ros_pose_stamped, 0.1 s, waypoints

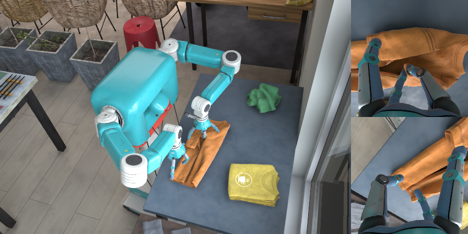R 301 -169 90, 1 0 -100, 98 22 1, 36, tips 0 -25 123, 94 0 110, 0 24 123, -97 0 108. L 326 45 58, -1 -1 -100, -66 75 0, 0, tips 0 1 124, 75 0 122, 0 -10 126, -78 0 121. Base. Camera 841 -870 1369, -40 54 -74, 87 48 -12
right_pose: {position: {x: 0.3008, y: -0.1686, z: 0.0904}, orientation: {x: 0.624, y: 0.781, z: 0.003, w: 0.001}}
right_gripper: {position: 0.0358}
right_thumb: {thumb_x: 0.0000, thumb_y: -0.0250, thumb_z: 0.1229}
right_index: {index_x: 0.0944, index_y: 0.0000, index_z: 0.1102}
right_middle: {middle_x: 0.0000, middle_y: 0.0243, middle_z: 0.1231}
right_ring: {ring_x: -0.0967, ring_y: 0.0000, ring_z: 0.1081}
left_pose: {position: {x: 0.3258, y: 0.0452, z: 0.0576}, orientation: {x: 0.352, y: -0.936, z: 0.004, w: 0.004}}
left_gripper: {position: 0.0000}
left_thumb: {thumb_x: 0.0000, thumb_y: 0.0012, thumb_z: 0.1240}
left_index: {index_x: 0.0753, index_y: 0.0000, index_z: 0.1217}
left_middle: {middle_x: 0.0000, middle_y: -0.0096, middle_z: 0.1260}
left_ring: {ring_x: -0.0782, ring_y: 0.0000, ring_z: 0.1210}
base: {forward: 0.0000, left: 0.0000, turn_left: 0.000}

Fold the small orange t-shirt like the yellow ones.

right_gripper: {position: 0.0354}
right_thumb: {thumb_x: 0.0000, thumb_y: -0.0251, thumb_z: 0.1229}
right_index: {index_x: 0.0959, index_y: 0.0000, index_z: 0.1089}
right_middle: {middle_x: 0.0000, middle_y: 0.0242, middle_z: 0.1225}
right_ring: {ring_x: -0.0958, ring_y: 0.0000, ring_z: 0.1086}
left_pose: {position: {x: 0.3396, y: 0.0428, z: 0.0598}, orientation: {x: 0.356, y: -0.934, z: 0.003, w: 0.004}}
left_thumb: {thumb_x: 0.0000, thumb_y: -0.0319, thumb_z: 0.0934}
left_index: {index_x: 0.0754, index_y: 0.0000, index_z: 0.1216}
left_middle: {middle_x: 0.0000, middle_y: 0.0353, middle_z: 0.0772}
left_ring: {ring_x: -0.0779, ring_y: 0.0000, ring_z: 0.1212}
